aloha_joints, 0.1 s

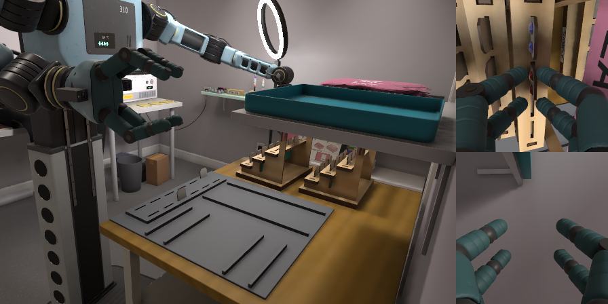R joints 53 96 -80 119 -64 -30 148, 552 -389 403, 99 14 -1, 1 0 100, 48, tips 18 -32 131, 19 32 131, -19 32 131, -19 -32 131. L joints 53 62 -65 73 -102 64 -7, 546 440 164, 23 -5 -97, 94 -24 23, 8, tips 19 12 131, 19 -12 131, -19 -12 131, -19 12 131. Torso joints 807. Base. Camera 785 -735 470, -36 88 -31, 92 40 5
[0.921, 1.083, -1.129, 1.266, -1.786, 1.110, -0.116, 0.07, 0.019, 0.012, 0.131, 0.019, -0.012, 0.131, -0.019, -0.012, 0.131, -0.019, 0.012, 0.131, 0.933, 1.673, -1.404, 2.070, -1.116, -0.524, 2.577, 0.43, 0.018, -0.032, 0.131, 0.019, 0.032, 0.131, -0.019, 0.032, 0.131, -0.019, -0.032, 0.131, 0.807, 0.000, 0.000, 0.000]

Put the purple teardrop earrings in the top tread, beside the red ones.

[0.930, 1.136, -1.126, 1.388, -1.795, 1.157, -0.039, 0.12, 0.019, 0.015, 0.131, 0.019, -0.014, 0.131, -0.019, -0.014, 0.131, -0.019, 0.014, 0.131, 0.933, 1.674, -1.404, 2.070, -1.116, -0.524, 2.578, 0.43, 0.018, -0.032, 0.131, 0.019, 0.032, 0.131, -0.019, 0.033, 0.131, -0.019, -0.032, 0.131, 0.807, 0.000, 0.000, 0.000]
